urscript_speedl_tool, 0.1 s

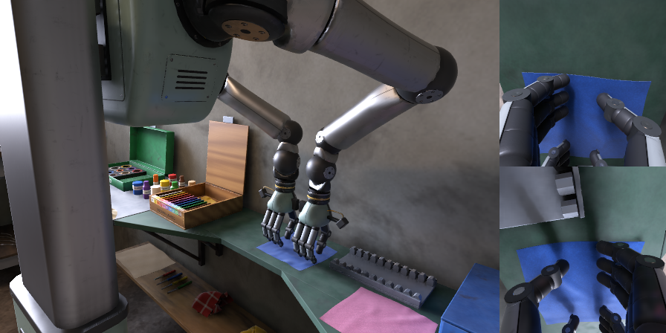R 185 432 796, -2 100 0, -76 -1 -65, 34, tips 0 -27 145, 23 25 146, 0 25 146, -23 25 147. L 105 433 884, -2 100 -2, 77 3 64, 34, tips 0 27 145, 23 -25 147, 0 -25 147, -23 -25 146. Base. Camera 454, 1 24 97, 100 -2 0

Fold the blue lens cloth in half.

speedl(in_tool([0.001, 0.001, 0.014, 0.00, 0.00, 0.00]), a=5) # right
rq_move(186) # right
set_thumb([0.000, 0.000, 0.000]) # right
set_index([0.000, 0.000, 0.000]) # right
set_middle([0.000, 0.000, 0.000]) # right
set_ring([0.000, 0.000, 0.000]) # right
speedl(in_tool([-0.001, 0.000, 0.010, 0.00, 0.00, 0.00]), a=5) # left
rq_move(185) # left
set_thumb([0.000, 0.000, 0.000]) # left
set_index([0.000, 0.000, 0.000]) # left
set_middle([0.000, 0.000, 0.000]) # left
set_ring([0.000, 0.000, 0.000]) # left
set_base([0.000, 0.000, 0.00])
